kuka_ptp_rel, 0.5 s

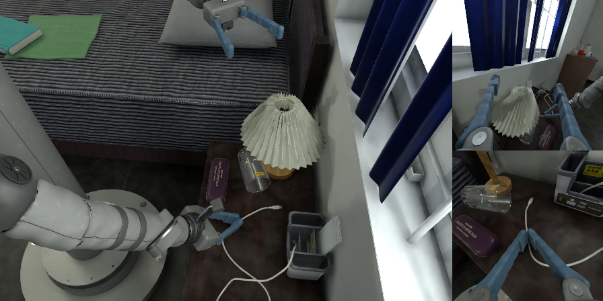R joints 38 2 -121 29 85 22 167, 524 9 18, 55 53 -64, 70 -72 0, 0. L joints -9 34 3 89 -70 59 -114, 512 296 371, 67 -74 -7, -74 -67 -1, 124. Camera 574 -380 814, -12 61 -78, 98 19 0

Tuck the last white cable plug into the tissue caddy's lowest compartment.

R: PTP_REL {A1 0.59, A2 7.81, A3 12.06, A4 16.07, A5 23.76, A6 -2.14, A7 -29.16}
R: GRIP(0.1)
